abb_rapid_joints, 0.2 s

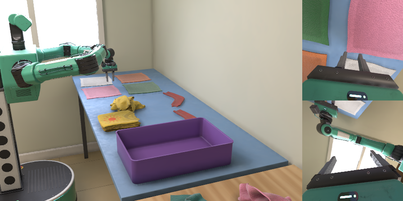R joints 105 38 -97 111 -5 27 -101, 498 68 327, -14 98 -17, -89 -20 -42, 110. L joints 86 46 -88 88 87 -89 -48, 654 290 54, 0 0 -100, -100 -1 0, 35. Torso joints 530. Base. Camera 187 -2062 740, 30 89 -34, 94 -33 -2
T_ROB_R: MoveAbsJ [105.4,37.9,-97.4,110.5,-5.5,27.3,-100.5], vmax, fine, tool0;
T_ROB_R: g_MoveTo 110.0;
T_ROB_L: MoveAbsJ [85.9,45.8,-87.6,87.8,87.4,-89.2,-47.6], vmax, fine, tool0;
T_ROB_L: g_MoveTo 35.2;
Set_torso [530.4];
Set_base [0.0,0.0,0.0];

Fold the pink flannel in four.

T_ROB_R: MoveAbsJ [102.9,34.8,-97.8,108.0,9.2,10.7,-98.7], vmax, fine, tool0;
Set_base [0.1,0.2,0.0];
